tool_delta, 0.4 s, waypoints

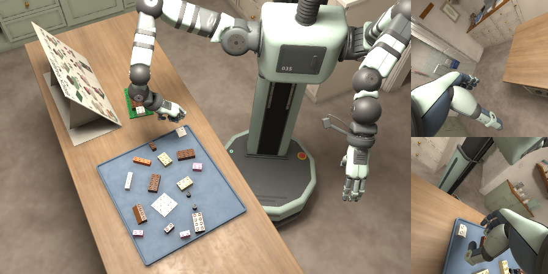R -117 1183 909, 0 100 1, 100 0 2, 26, tips 13 13 91, 13 66 91, 5 37 62, -8 34 56. L 372 954 531, 0 100 0, 8 0 100, 81, tips 13 10 103, 18 -89 104, 3 -89 105, -11 -90 102. Base. Camera 1280, 0 82 58, 100 0 0

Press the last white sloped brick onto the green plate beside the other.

R504531543501499445501t500500500i500499500m500500499r500500499 L500500500500500500500 B500500500
